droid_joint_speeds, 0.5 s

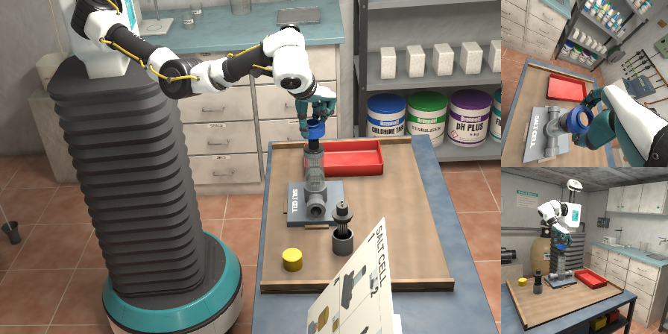R joints 59 38 53 58 -105 -66, 549 -476 260, 1 0 -100, 57 82 0, 51, tips 15 13 125, 24 78 126, 6 79 126, -10 43 56, -22 42 51. Torso joints 436. Base. Camera 439 -1656 949, -3 83 -56, 99 -2 -10

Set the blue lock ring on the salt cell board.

[-0.44, 0.35, 0.48, 0.27, 0.31, 0.64, 0.63, 0.000, 0.000, 0.000, 0.000, 0.000, 0.000, 0.000, 0.000, 0.000, 0.000, 0.000, 0.000, 0.000, 0.000, 0.000, 0.000, 0.000, 0.000, 0.000]
